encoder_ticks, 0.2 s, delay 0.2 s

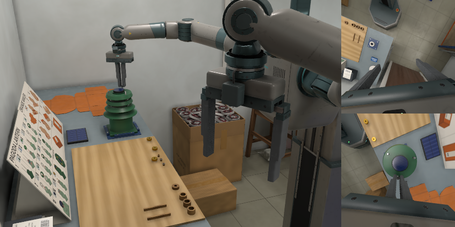R joints 103 75 -106 67 -86 89 -71, 540 -730 236, 0 0 -100, 88 -47 0, 11. L joints 126 72 -100 106 -72 110 -111, 478 476 438, 0 0 -100, -54 84 0, 128. Torso joints 764. Base. Camera 748 1001 770, -24 -90 -38, -96 27 -2
3220,2901,847,2807,1072,3056,1242,11,3483,2870,915,3258,1227,3302,790,128,764,0,0,2048

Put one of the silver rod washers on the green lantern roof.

3201,2901,845,2808,1075,3035,1243,9,3483,2870,915,3258,1227,3302,790,128,764,0,0,2048
